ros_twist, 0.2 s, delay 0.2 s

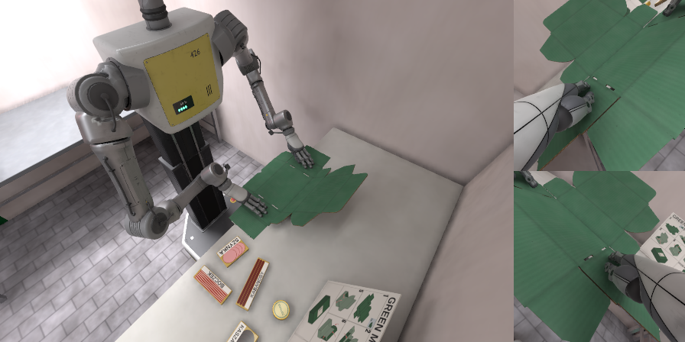R 269 24 773, 13 4 -99, 96 23 13, 36, tips 32 108 96, 29 154 105, 6 167 108, -19 155 106. L 276 403 772, 13 -4 -99, -96 25 -14, 37, tips 31 -107 96, 28 -154 106, 4 -167 109, -19 -155 106. Base. Camera 725 -343 1723, -45 45 -77, 75 66 -5

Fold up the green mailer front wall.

right_twist: {linear: {x: 0.037, y: -0.002, z: 0.109}, angular: {x: -0.01, y: 0.00, z: 0.23}}
right_gripper: {position: 0.053}
right_thumb: {thumb_x: -0.001, thumb_y: -0.007, thumb_z: 0.009}
right_index: {index_x: 0.001, index_y: 0.012, index_z: -0.011}
right_middle: {middle_x: 0.000, middle_y: 0.000, middle_z: 0.000}
right_ring: {ring_x: 0.002, ring_y: 0.012, ring_z: -0.013}
left_twist: {linear: {x: -0.020, y: -0.036, z: 0.117}, angular: {x: -0.01, y: 0.03, z: -0.05}}
left_gripper: {position: 0.052}
left_thumb: {thumb_x: -0.006, thumb_y: 0.027, thumb_z: 0.017}
left_index: {index_x: 0.000, index_y: -0.011, index_z: -0.012}
left_middle: {middle_x: 0.002, middle_y: 0.008, middle_z: 0.003}
left_ring: {ring_x: -0.003, ring_y: -0.005, ring_z: -0.006}
cmd_vel: {linear: {x: 0.001, y: 0.000}, angular: {z: -0.01}}
